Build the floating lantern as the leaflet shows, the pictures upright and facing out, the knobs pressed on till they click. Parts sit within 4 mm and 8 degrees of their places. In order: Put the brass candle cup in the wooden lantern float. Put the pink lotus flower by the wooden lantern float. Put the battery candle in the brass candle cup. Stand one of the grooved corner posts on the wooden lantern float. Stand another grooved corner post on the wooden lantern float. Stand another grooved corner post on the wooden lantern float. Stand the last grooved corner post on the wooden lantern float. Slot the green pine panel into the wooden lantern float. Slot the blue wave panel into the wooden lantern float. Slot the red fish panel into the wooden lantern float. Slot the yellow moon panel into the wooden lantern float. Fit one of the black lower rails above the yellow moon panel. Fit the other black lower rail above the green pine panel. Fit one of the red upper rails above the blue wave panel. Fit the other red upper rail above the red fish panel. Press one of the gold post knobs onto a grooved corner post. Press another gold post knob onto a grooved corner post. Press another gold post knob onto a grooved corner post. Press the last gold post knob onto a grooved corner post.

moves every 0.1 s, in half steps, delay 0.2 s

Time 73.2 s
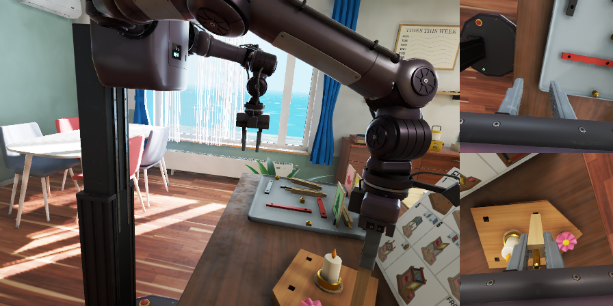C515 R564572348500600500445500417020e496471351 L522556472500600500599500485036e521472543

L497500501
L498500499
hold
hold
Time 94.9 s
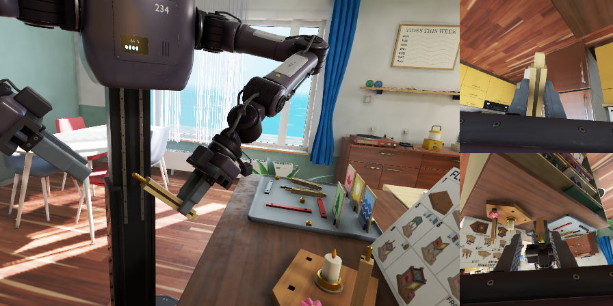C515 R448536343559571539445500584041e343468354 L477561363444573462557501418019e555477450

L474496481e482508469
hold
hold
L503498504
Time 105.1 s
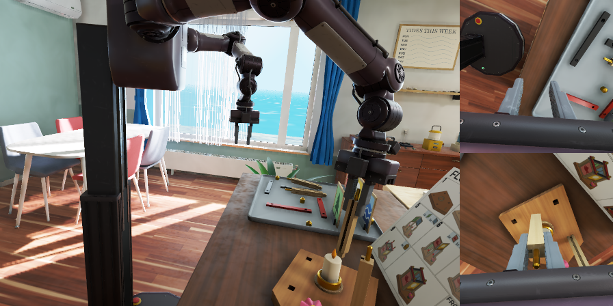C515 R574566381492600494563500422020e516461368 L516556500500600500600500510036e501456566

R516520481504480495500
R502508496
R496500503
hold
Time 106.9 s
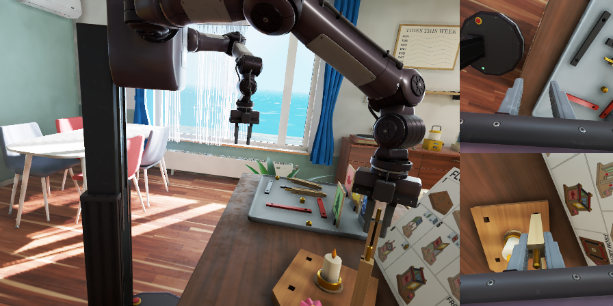C515 R581572373500600500583500444020e515466366 L516557500500600500600500510036e501456566

R496508503500500500500
R496508503
R497508501
R497508501
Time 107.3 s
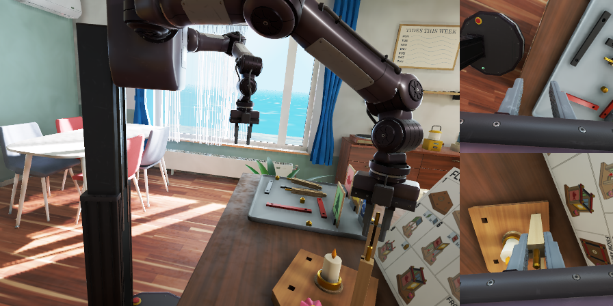C515 R581575373500600500583500445020e515468367 L516557500500600500600500510036e501456566

R496506500
R496506503
R496508503
R496508503
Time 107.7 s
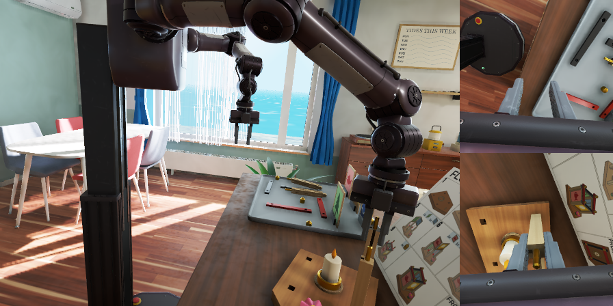C515 R581577373500600500583500445020e515469368 L516557500500600500600500510036e501456566

R497504501
R497498501
hold
hold
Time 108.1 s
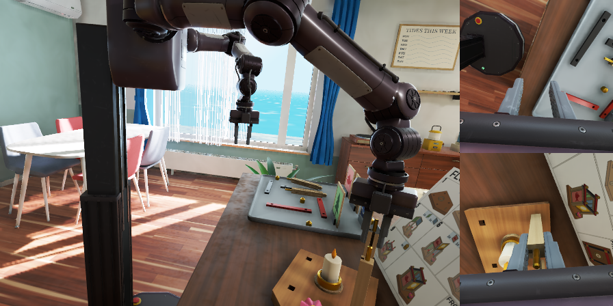C515 R581578373500600500583500445020e516470369 L516557500500600500600500510036e501456566

hold
hold
hold
R496496500
R497494501500500500521
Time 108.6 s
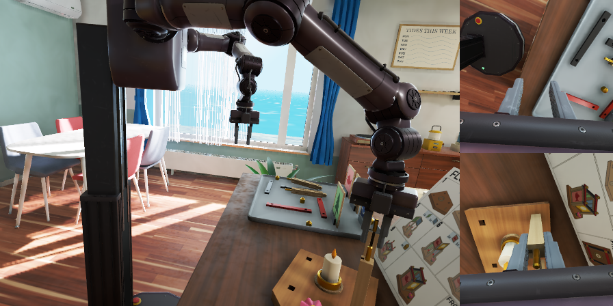C515 R581578373500600500583500445020e516470369 L516557500500600500600500510036e501456566

hold
R496496503
hold
hold
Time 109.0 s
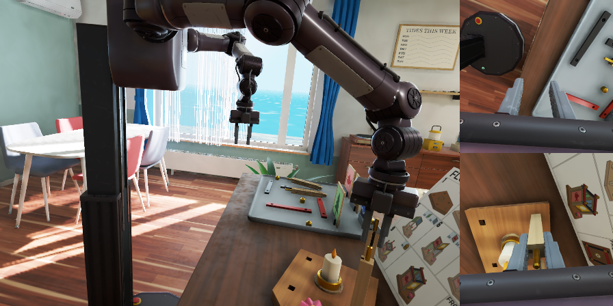C515 R581578373499600500583500445020e516470369 L516557500500600500600500510036e501456566

hold
hold
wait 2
R495446502 L520516518500514500500
R490398506500502500500 L543532536500532500500
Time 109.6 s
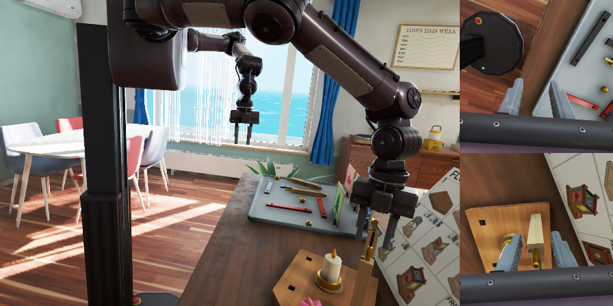C515 R581578373500600500583500445041e516470368 L516557500500600500600500510036e501456566

R472398531508516511500 L555544551500548500500
R446424561516530521500 L562550556499558497500
R432448583523540526500 L566550556499564497500e505506494
R425464592528546529500 L565548553501566498500e509514491
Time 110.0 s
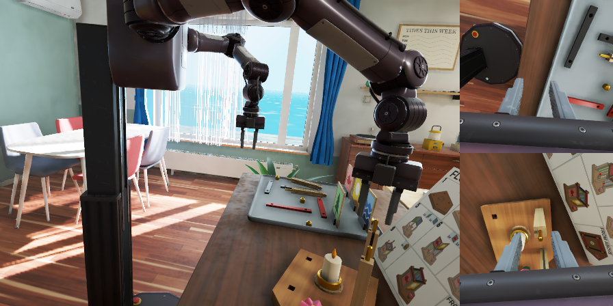C515 R577560377495600505578507438041e512460363 L526565508500600500598500482036e499459567

R422470593535548528500 L564546551501566498500e510528489
R422468593539550525500 L560546551501566498500
R423466596540550524500 L561546549501568498500
R426466598540548519500 L563546550501566498500
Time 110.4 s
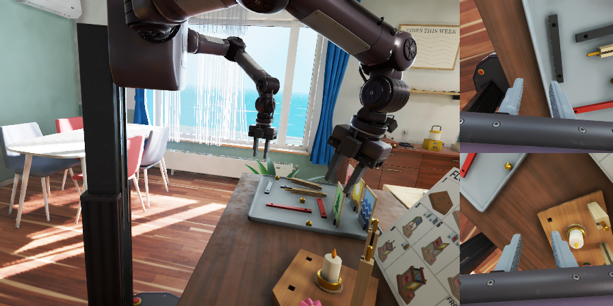C515 R564553395483595527554532422041e507461357 L539574519500600500581500442036e501462566

R430466595540546513500 L567550554499564497500e515548474
R434466591538540509500 L566550556499562497500e514558471
R447470574526528506500 L552544549500544500500e515552463
R460478556516516503500 L539530534501526498500e516542466
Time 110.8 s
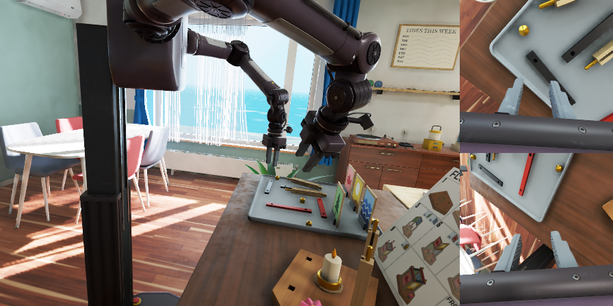C515 R548546415487580559519560422041e491467344 L554585530500600500543500410036e504468561

R476488531508508502500 L520516518
hold
hold
L497498501500500500500
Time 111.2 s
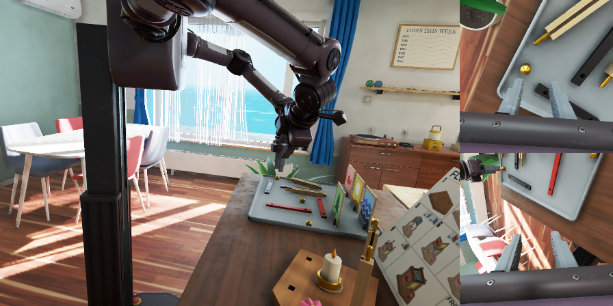C515 R540542427494571570506570429041e482468339 L563593537500600500521500402036e507476555

hold
hold
hold
hold
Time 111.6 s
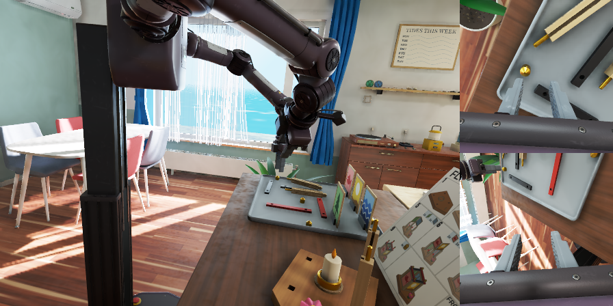C515 R540542427494571570506571429041e482468339 L564593537500600500521500402036e507476555

hold
R497500501
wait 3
B500502496
B501507485
B501514470
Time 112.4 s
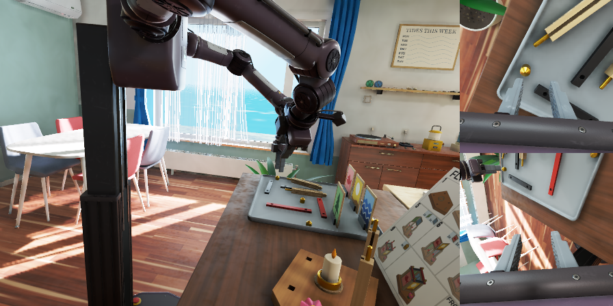C515 R540542427494571570506571429041e482469339 L563593537500600500521500402036e507476555

B502521456
B503526444
B504530436
B504532432
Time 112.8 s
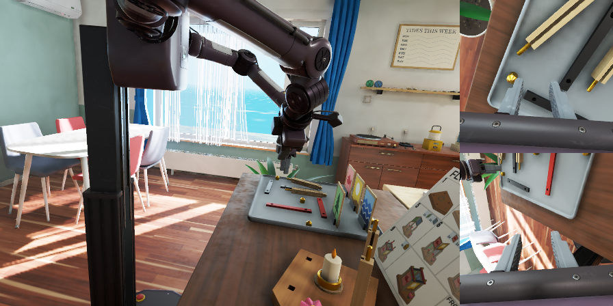C515 R537542423500571571500571429041e472469341 L570593531500600500513500401036e514476554

B504532432
B504530435
B504527443
B503522453
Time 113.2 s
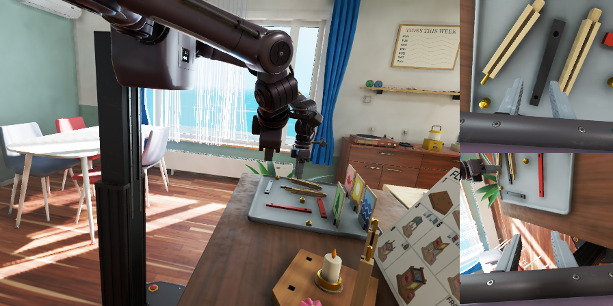C515 R528542416514571569486570431041e447469348 L582593515500600500492500400036e532476548

B502515467
B501508482
hold
hold
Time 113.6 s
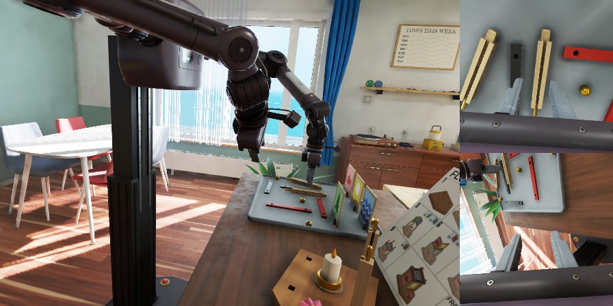C515 R521542413524571566475570433041e431469357 L589593502500600500478500403036e545476542

hold
hold
hold
hold
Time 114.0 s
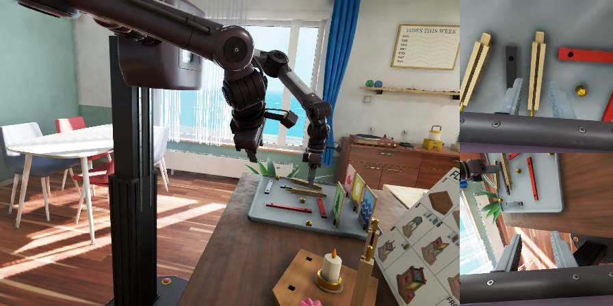C515 R520542412525571566475571434041e430469357 L589593501500600500477500403036e546476542

L496528505
L496556505e490554475
L496558505e486558473
L497542501
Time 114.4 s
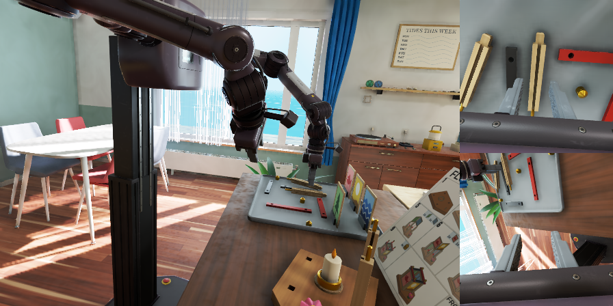C515 R520542412525571566475570434041e430469357 L589597502500600500477500403036e545481540

L497522501
L496506503
hold
L496498503500500500473
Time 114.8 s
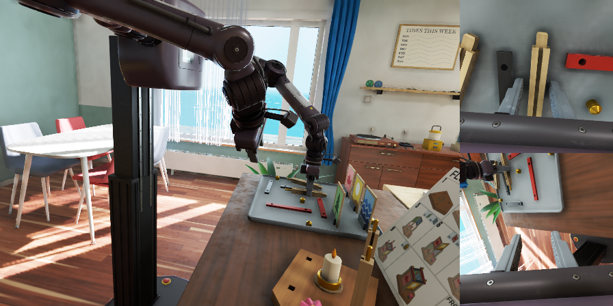C515 R520542412525571566475571434041e430468357 L589605501500600500477500403036e543486537

hold
hold
hold
hold
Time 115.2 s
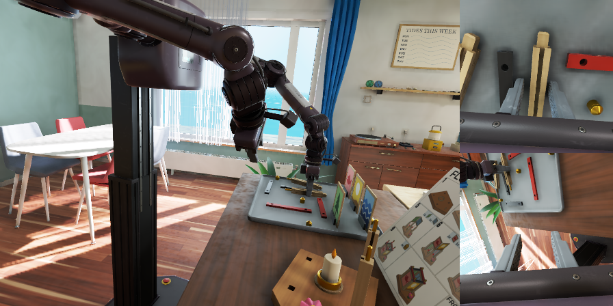C515 R520542412525571566475571434041e430468357 L589605502500600500477500403020e543486537

hold
L499498502
hold
hold
hold
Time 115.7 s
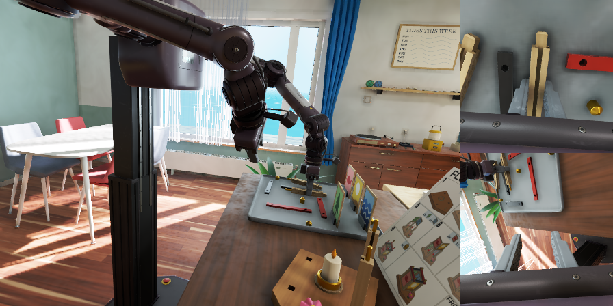C515 R520542412525571566475571434041e430468357 L589605502500600500477500403019e543486537

hold
hold
L496496503
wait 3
L497482501
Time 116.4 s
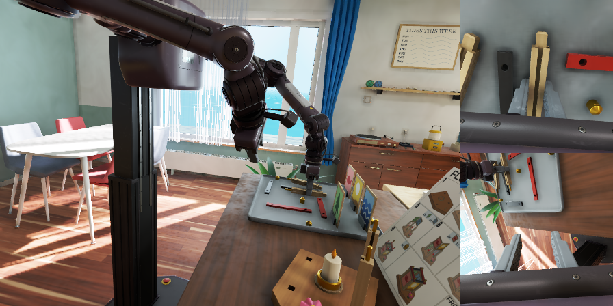C515 R520542412525571566475571434041e430468357 L589605502500600500477500403019e543486537

L495464497500498500500
L475446479501484507500
L446436454502468519500
L428440432501458525500
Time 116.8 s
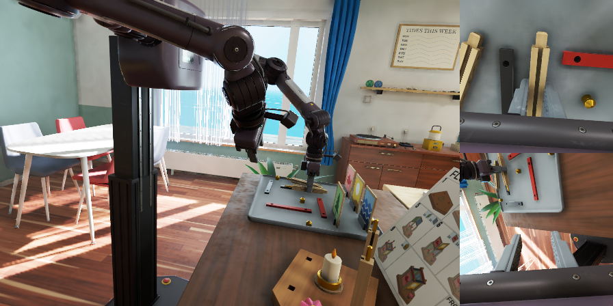C515 R520542412525571566475571434041e430468357 L587598499498600500482499402019e544482540

L418452416500452527500
L414458412499448530500
L414458412493444532500
L415456413490442531500
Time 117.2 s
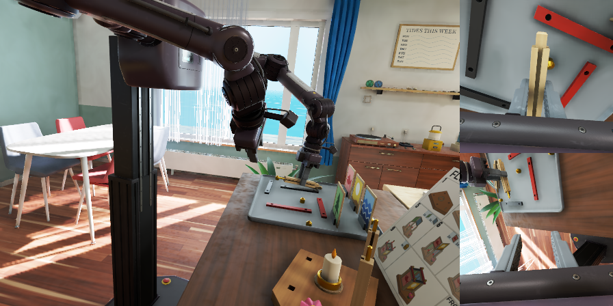C515 R520542412525571566475571434041e430468357 L570587482479598496518500402019e545481535

L417456414487442532500
L421456411482442529500e493524528
L420456408479442525500e488534539
L422454407478444523500
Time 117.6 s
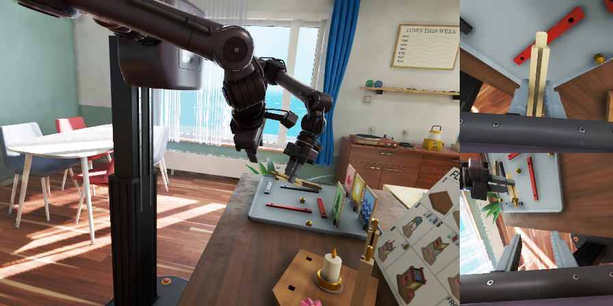C515 R520542412525571566475571434041e430468357 L554579464465591477554500416019e544485538

L427454407477446520500
L429456408476450517500
L431456413476454513500
L442464430483466507500
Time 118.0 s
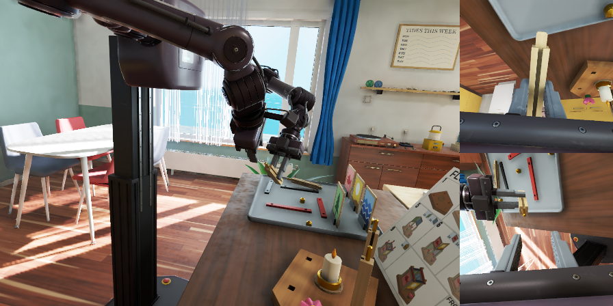C515 R520542412525571566475571434041e430468357 L538569443466579449584500445019e540493547

L457474451489480504500
L477486474
L492494494497498501500
hold
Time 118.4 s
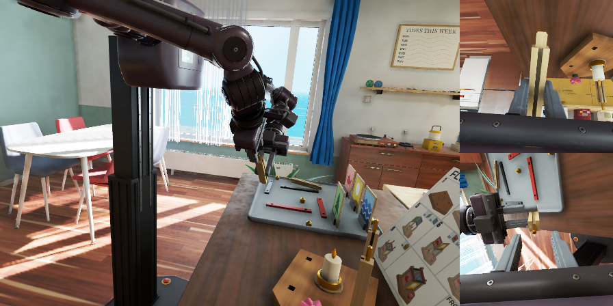C515 R520542412525571566475571434041e430468357 L526562429475571434594500465019e535502549

hold
hold
hold
R504514520
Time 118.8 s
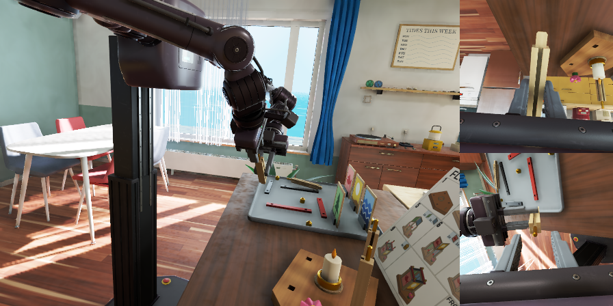C515 R520542412525571566475571434041e430468357 L526562428475570434594500465019e535503548

R513530537500498500500
R518540546
R517542544
R510534536
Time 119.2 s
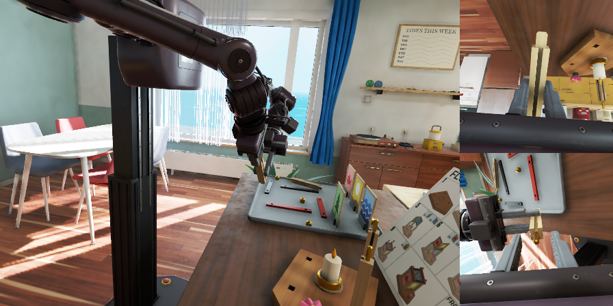C515 R522547417524571566476571434041e433470358 L526562428475571434594500465019e535503548

R505524527 L498498504
R501512516
hold
hold
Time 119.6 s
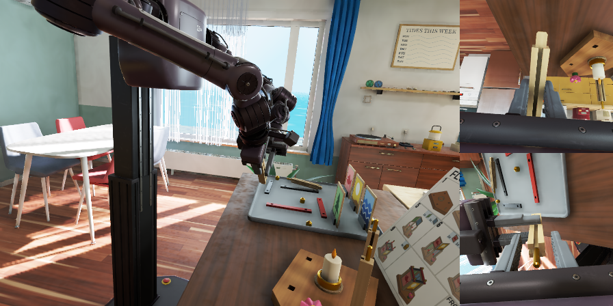C515 R525554424524571566475571434041e440474359 L526562428475571434594500465019e535503548

R499498502500500500468
R499498502
hold
hold
hold
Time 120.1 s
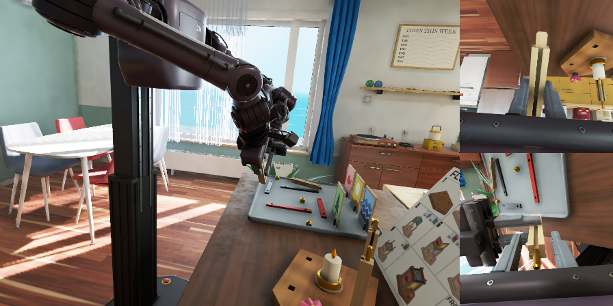C515 R525554424524571566475571434041e440474359 L526562428475571434594500465019e535503548

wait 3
L499500502500500500517
hold
L498498504
hold
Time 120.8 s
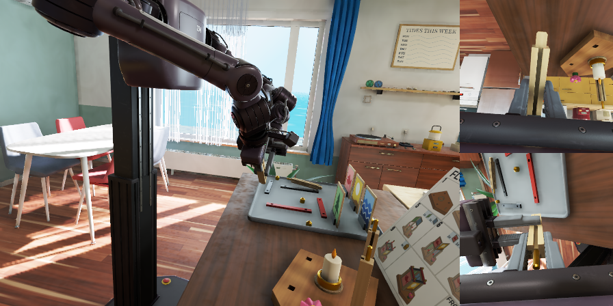C515 R525554423524571566475571434020e440474359 L526562428475571434594500465019e535503548

hold
hold
hold
hold
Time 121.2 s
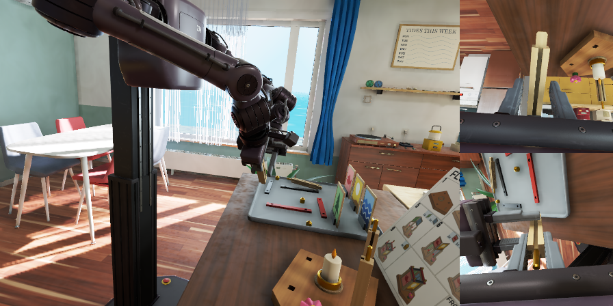C515 R525554424524571566475571434020e440474359 L526562428475571434594500465036e535503548

R493496488 L507478523
R490496466497502501500 L517460548501502498500e510470538
R502506436487504505500 L535478575506516496500e515458538
R516520410475508510500 L551510598512534494500e518456522
R530530395464512516500 L563530605516546490500e521454501
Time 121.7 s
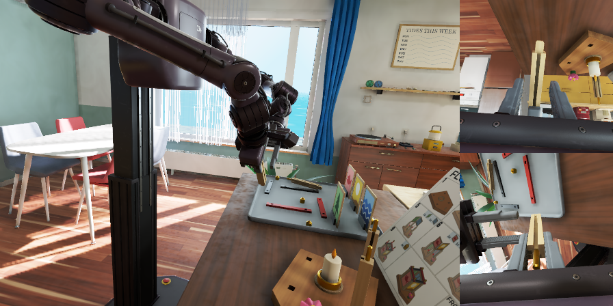C515 R524554415524574563473567431020e438473358 L530557438473572437592500461036e536497555

R536536388455514520500 L566538607519554487500e526450477
R537536387449516524500 L566540607520560485500e528448460
R533534385448516526500 L564538606518562480500e528452451
R529532388452514526500 L564536606518564477500e522448449
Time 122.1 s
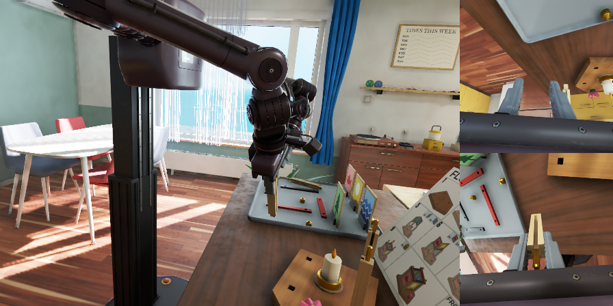C515 R531561394518590539460543419020e446471359 L543564458461581456574499432036e540489555

R528530396456514523500 L566536607514566476500e520444450
R523528420467510518500 L569536606511566472500
R516526448481506511500 L572536605509566471500
R505518476491502505500 L572536605505566471500
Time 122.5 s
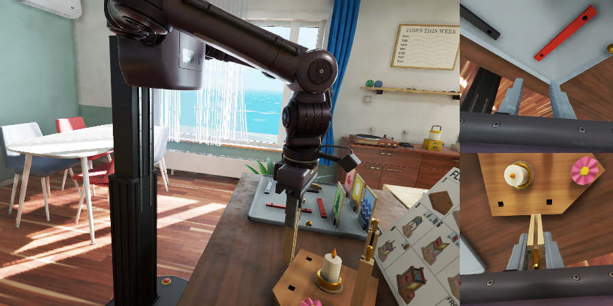C515 R538569370503600506446507416020e465470365 L558572481462591485533499406036e545478547

R498510495 L573536602500566471500
L573534602499564471500
L572534599495560473500
L573536597492556476500
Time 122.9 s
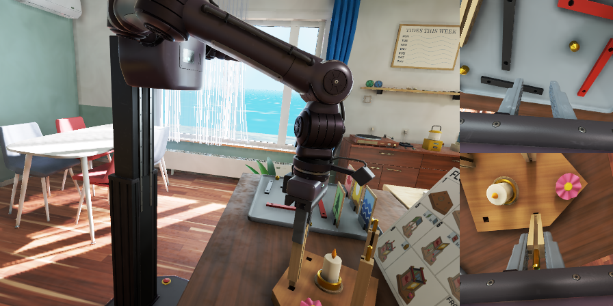C515 R539573364499600500445500417020e472472369 L575580503479598503483499401036e546473547

L569536591491552478500
L555534571492538485500
L537530549495522491500
L516520523498510495500
